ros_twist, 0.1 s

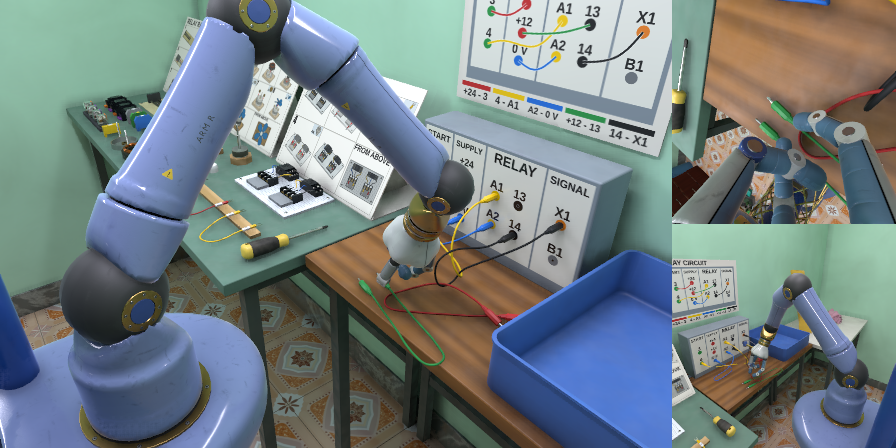R 504 10 49, 12 50 -86, -22 -83 -51, 28, tips 0 28 103, 17 9 147, -17 9 147. Base. Camera -34 -523 582, 53 68 -50, 78 -62 -2

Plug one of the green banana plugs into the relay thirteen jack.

twist: {linear: {x: 0.000, y: 0.003, z: -0.008}, angular: {x: 0.00, y: 0.00, z: 0.00}}
gripper: {position: 0.028}
thumb: {thumb_x: 0.000, thumb_y: 0.000, thumb_z: 0.000}
index: {index_x: 0.000, index_y: 0.000, index_z: 0.000}
middle: {middle_x: 0.000, middle_y: 0.000, middle_z: 0.000}
cmd_vel: {linear: {x: 0.000, y: 0.000}, angular: {z: 0.00}}
